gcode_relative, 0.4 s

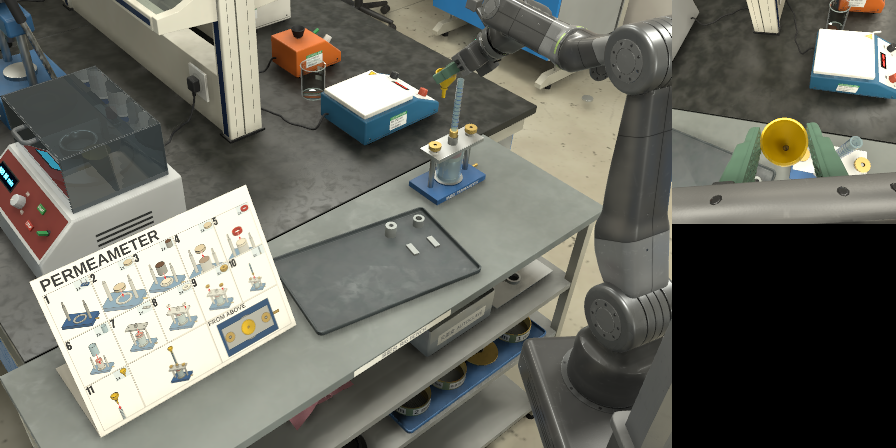R 622 232 349, 45 53 -72, 76 -65 0, 43. Base. Camera -779 572 1140, 76 -6 -65, -7 -100 1

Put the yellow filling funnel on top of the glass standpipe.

G91 G1 X51.4 Y-49.1 Z13.2 A0.0 B0.0 C-7.6 S37.3
